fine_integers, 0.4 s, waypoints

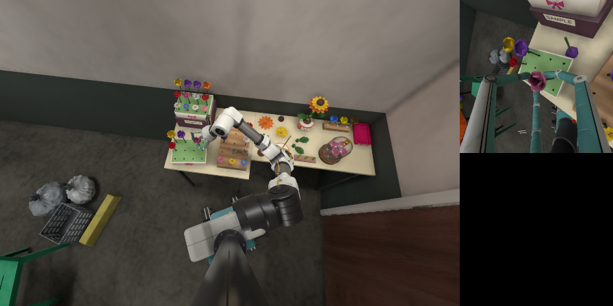R 515 1 219, 32 47 -82, -46 -68 -57, 32, tips 0 -21 199, 20 12 199, -19 11 199. Base. Camera 29 -27 1177, 34 -12 -93, -34 -94 0
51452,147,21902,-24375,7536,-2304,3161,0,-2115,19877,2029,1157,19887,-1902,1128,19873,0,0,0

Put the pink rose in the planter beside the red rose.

55058,9641,19877,-24356,7534,-2350,1698,0,-1128,19617,789,336,19494,-682,343,19471,5,5,1
